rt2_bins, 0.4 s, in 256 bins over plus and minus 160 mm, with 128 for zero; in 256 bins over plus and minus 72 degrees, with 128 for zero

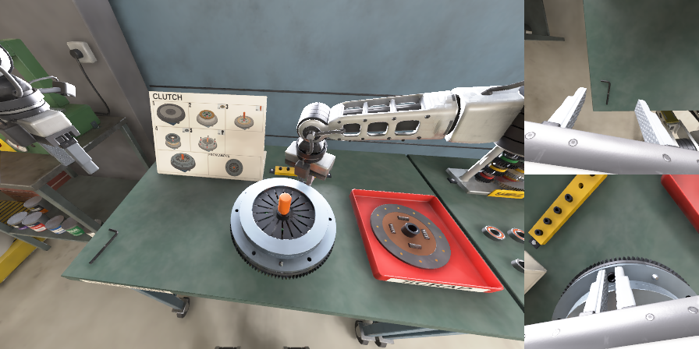R 470 -126 114, 13 -10 -99, -59 -81 0, 12. L 419 419 232, 0 0 -100, -34 -94 1, 72. Base. Head 0 45. Camera 121 0 495, 71 0 -71, 0 -100 0

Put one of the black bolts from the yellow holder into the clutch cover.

0 128 128 128 128 128 127 192 128 128 128 128 128 128 88 128 128 128 128 128
